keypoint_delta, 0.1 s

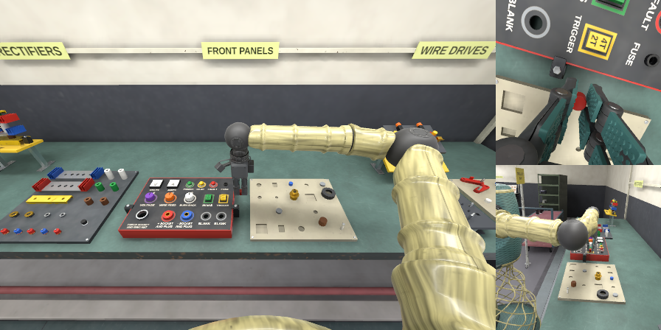R -28 529 531, 0 100 0, 0 0 100, 14. Base. Head -12 38. Camera 1442, 0 61 79, 100 0 0

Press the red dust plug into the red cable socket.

R453496486499501514499501486 B500500500 E500500
